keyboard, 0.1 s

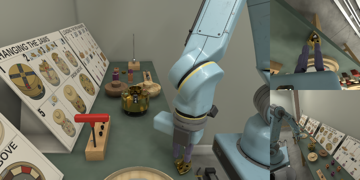R 113 315 340, 0 100 0, 80 0 -59, 16. Camera 350, 0 40 92, 100 1 0

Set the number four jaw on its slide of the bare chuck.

> f5 s1
